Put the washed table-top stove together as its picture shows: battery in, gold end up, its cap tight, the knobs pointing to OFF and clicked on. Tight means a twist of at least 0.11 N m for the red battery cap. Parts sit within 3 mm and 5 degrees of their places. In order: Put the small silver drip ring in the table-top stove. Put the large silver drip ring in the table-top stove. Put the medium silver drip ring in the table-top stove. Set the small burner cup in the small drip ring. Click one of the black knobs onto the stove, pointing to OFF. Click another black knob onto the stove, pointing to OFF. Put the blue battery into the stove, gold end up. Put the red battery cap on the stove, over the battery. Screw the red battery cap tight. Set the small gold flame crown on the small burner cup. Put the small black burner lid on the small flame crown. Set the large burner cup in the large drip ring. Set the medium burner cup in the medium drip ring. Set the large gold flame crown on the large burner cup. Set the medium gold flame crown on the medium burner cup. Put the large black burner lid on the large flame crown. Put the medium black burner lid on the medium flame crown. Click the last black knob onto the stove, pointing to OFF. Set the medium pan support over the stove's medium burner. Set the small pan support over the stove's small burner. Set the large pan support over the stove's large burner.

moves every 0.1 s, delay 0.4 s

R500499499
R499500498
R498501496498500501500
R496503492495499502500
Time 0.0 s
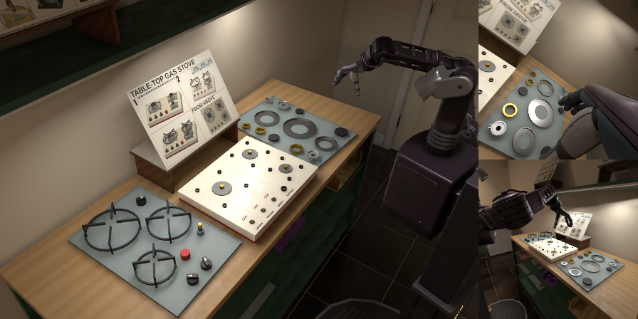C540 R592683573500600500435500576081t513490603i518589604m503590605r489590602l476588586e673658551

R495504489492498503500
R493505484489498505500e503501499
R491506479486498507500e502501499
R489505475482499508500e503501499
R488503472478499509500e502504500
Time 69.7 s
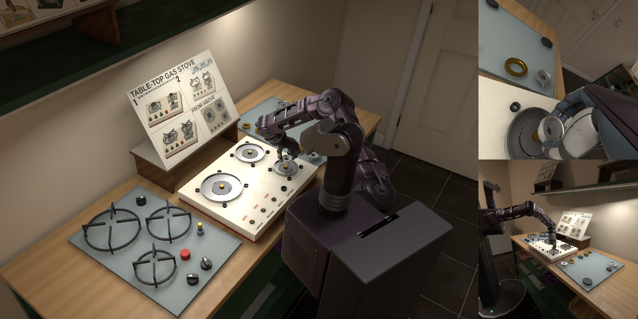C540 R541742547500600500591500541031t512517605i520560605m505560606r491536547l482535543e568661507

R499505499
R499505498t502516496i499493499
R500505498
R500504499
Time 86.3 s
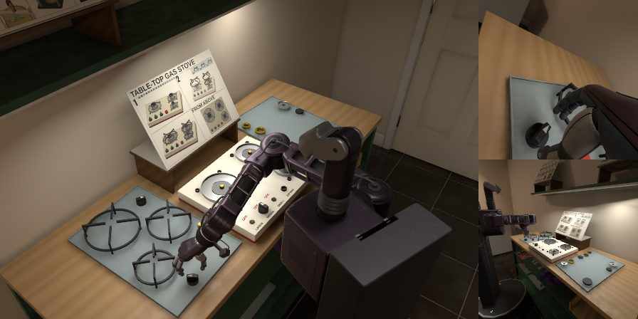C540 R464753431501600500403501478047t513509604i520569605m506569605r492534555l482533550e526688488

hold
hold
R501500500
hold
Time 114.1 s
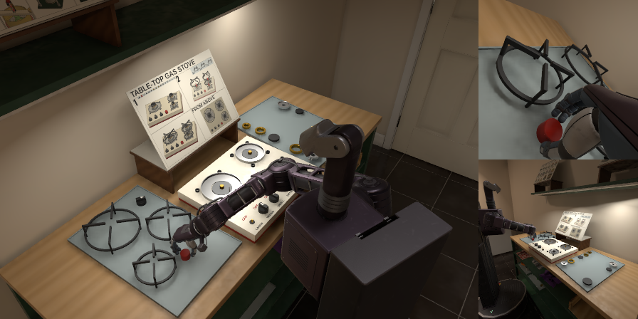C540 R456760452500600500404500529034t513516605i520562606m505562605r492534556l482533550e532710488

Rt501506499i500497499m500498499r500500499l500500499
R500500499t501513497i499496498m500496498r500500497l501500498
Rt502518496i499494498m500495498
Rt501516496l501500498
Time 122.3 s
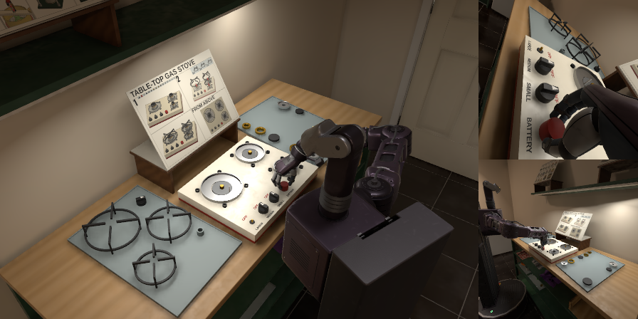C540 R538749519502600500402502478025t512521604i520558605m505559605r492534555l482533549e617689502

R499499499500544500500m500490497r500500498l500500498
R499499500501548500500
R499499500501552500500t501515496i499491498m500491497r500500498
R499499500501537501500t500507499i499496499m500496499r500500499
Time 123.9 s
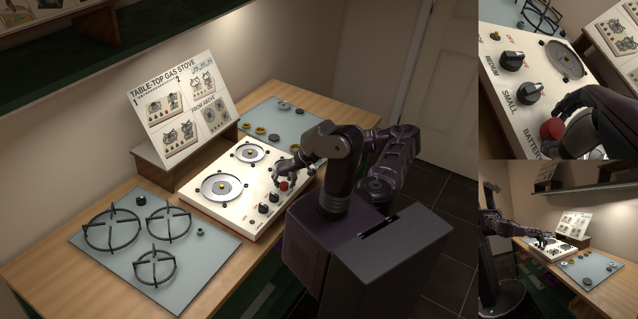C540 R538749518502600500401502515034t512516605i520562605m505563605r492534553l482533548e622686499

R499500499500452501500i500495500m500495500
R499499498500473501500t500500499i500495500m501500500
R500499498500499500500t499500500i500495500m500501500
R500500499501525499500t499501500i500499500m500499500
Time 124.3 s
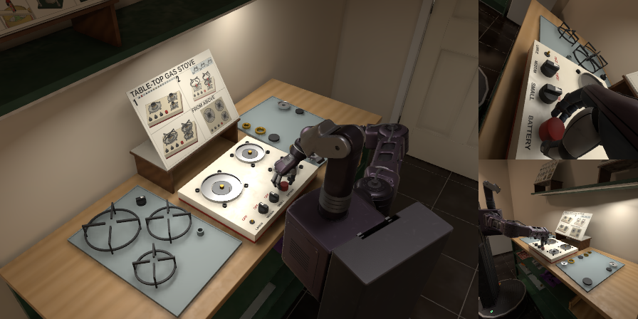C540 R538749519501600500413501450030t512518605i520561605m505561605r492533555l482532550e615688503

R500500499501544499500t500509499i499498499m500495499r500500499l501501499
R500500499500549500500t502516496i498495498m500492497r500500498l501500498e531491486
R500500499500547500500t503520494i498491497m500491496
R499499499500544500500t503518495m499490497r500500497l501500498
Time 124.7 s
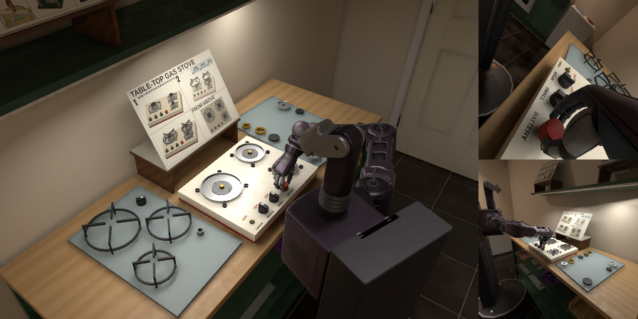C540 R537749519500600500428500430027t513518605i521556606m505559605r492534555l482532550e607690506

R499499498500540500500l501500498
R499499498501539500500r500500498
R499499499501541500500r500500498l500500498
R499499499500544500500
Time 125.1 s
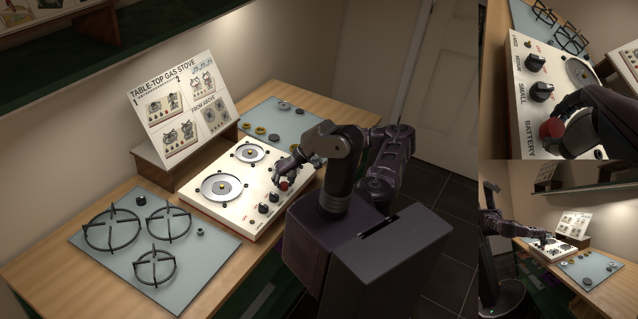C540 R538749519501600499400501494023t513522604i520557605m505558605r492533554l482533549e619687501

R499499500500547500500
R499499500501551500500m501491496r500500498l500500498
R499499500502541500500
R499498500501521500500
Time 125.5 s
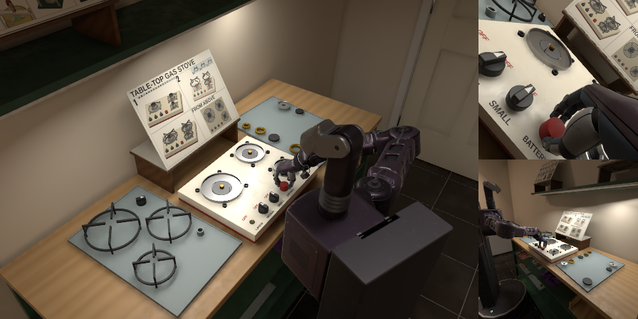C540 R537749519501600499415501553023t513521604i520557605m504558606r492533551l483533546e622687499

hold
Rr500501499l500501499
Rt502515496i499493499m500493498
R499498499500499500500t501508498i499496499m500496499
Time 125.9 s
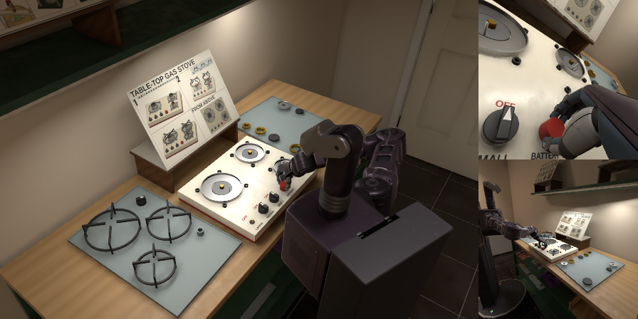C540 R537749519500600500462500593023t513521605i520556605m505558605r492533549l482533544e614692503

R500499499500497500500t500501500i500500499m500499500r500499501l500499501
R500499499500484500500t500498500i500502500m500502500r500499501
R499499498500464499500t500496500i500504500m500504500
R500499498500453499500t500496499i500505500m500505499
R501500498500453500500t500497500i500503500m500503500e518486491
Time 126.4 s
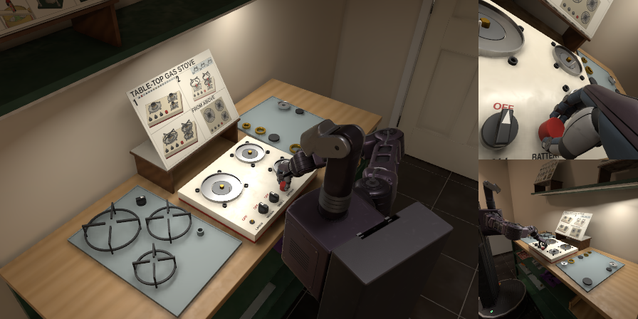C540 R537749519500600499464501593024t513521605i520556605m505558605r492534548l482534543e613693503

R501500499499456501500i500502500r500500502l501500501
R500500500499459501500i500501500l500500503
R500500500500460500500r500501504
R500500499500460500500i500501500l500499502
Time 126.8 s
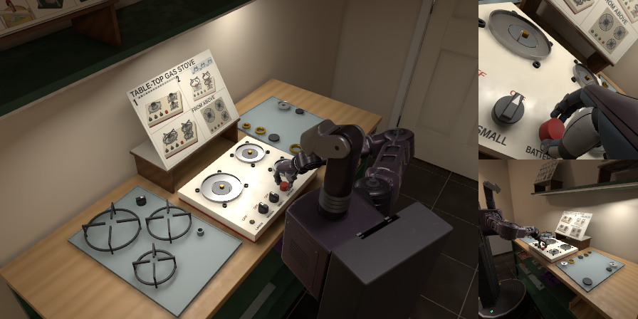C540 R537749519502600500426501568031t513517605i520560605m505561605r492533549l482533544e620690500

R499499499500457501500r500500502l500501503
R499499499500453501500t500506500i500496501m500495500r499500503l500500503
R499499499499450500500l500501502
R499500499499450500500i500495500m500494500
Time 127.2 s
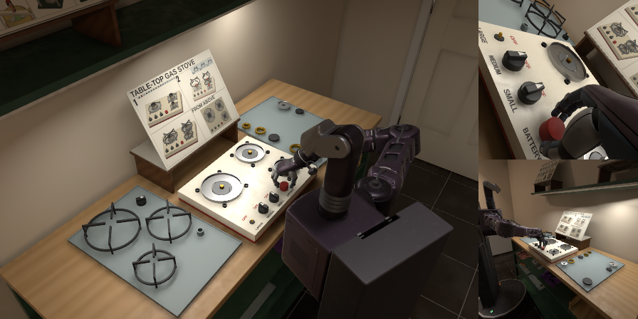C540 R538749519501600500401501511035t513515605i520562605m505563605r492533551l482532547e621686500

R499500499500502500500t499505500i500493500m500500499r500500501
Rt499500500i500493500
Rt499503499i500498499m500498499
R500500499t502505498i499497498m500494499r500500498l501500499
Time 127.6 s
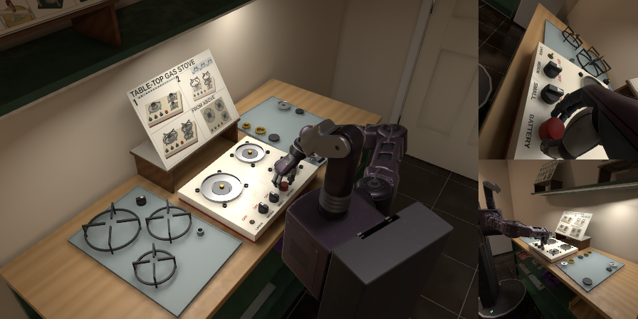C540 R538749519500600500417500445029t513519605i520560606m505560606r491533555l482533550e612689504

Rt503506499l501500498
Rt502505499m500496499
R501499499501499500500t500502500i500499500m500499500r500500501l499500500
R501500499501497500500t500501500i499500500l500500502
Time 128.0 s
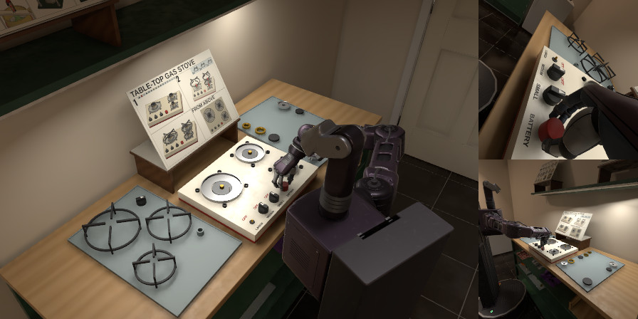C540 R538749519500600500416500446027t512519605i521557606m505560605r491533556l482533550e612690504

R501501499500486500500t500508498i499496499m500496499l500500501
R500501499500473500500t501515496i499492498m500492497r500501498l501500498e480501508
R500500499500477500500t501518495i499490497m500490496r500500497
R500500499500493500500
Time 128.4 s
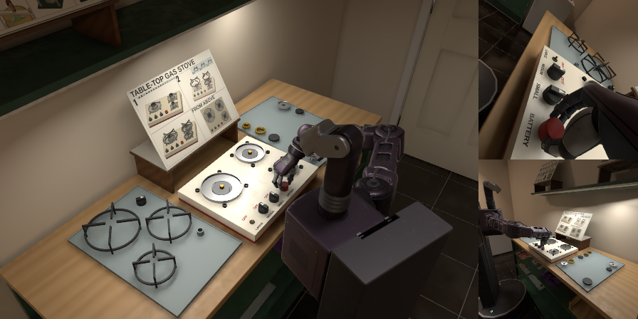C540 R538749519500600500416500446026t513520605i520557605m505558605r492533554l482533548e612690504

R500500499500517499500t501513497i499493499m500492498r500500498l501500498
R500500499501540499500t500512497i499494499r500500498
R500500499501548500500t501514497i499493499r500500498l500500498
R500500499500547501500t501516496i499492498m499490497r500500498l500500498e527490487
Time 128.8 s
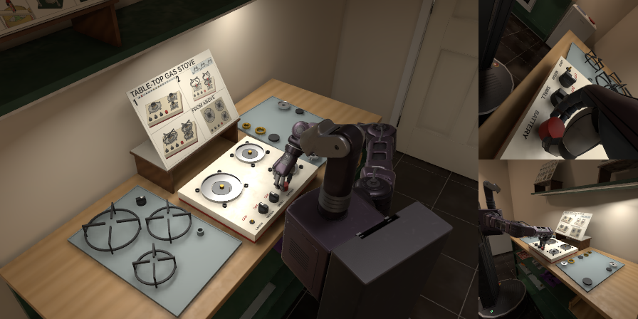C540 R538749519500600500434500425024t513521604i520557605m505558605r492534553l482533548e607690506

R500500499500545501500t502517495i499491497r500500498
R499500499500543501500r500500498l500501498
R499500499500541501500r500501498
R499500499500541500500t503516495
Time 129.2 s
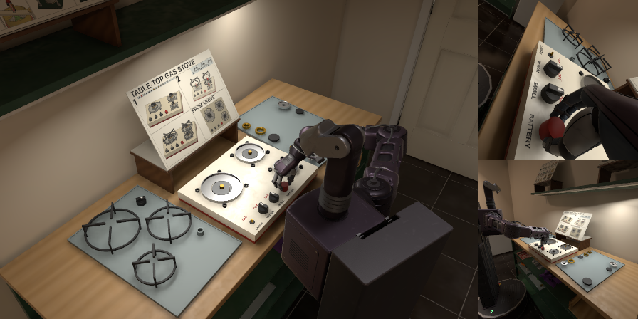C540 R538749519501600501407501462024t512521604i520557605m506559605r492533551l483533546e616689502

R499500499500543500500
R499500500501545501500
R499499500501549501500
R499499500500547501500t501512497i498494499m500493498r500501499l500501500
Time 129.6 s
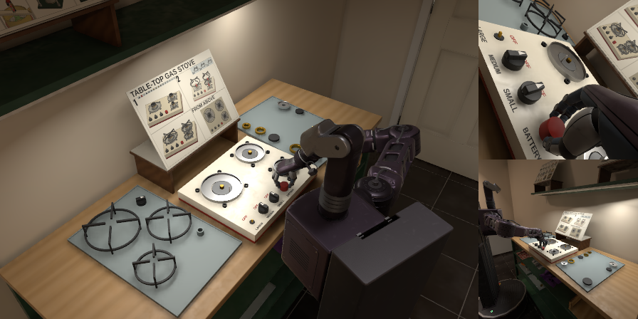C540 R538750519501600500403501525023t512522604i521557605m505558605r492533549l482534544e622687499

R499499500501528501500t500504500i499498500m500498500r500501500l500501500
R499499500501502500500t499499500i500501500m500502500r500499500l500499500
R500500499500474499500t499498500i501504500m500504500r500499500l500499500
R500500498499455499500t500497500i501505500m500505500
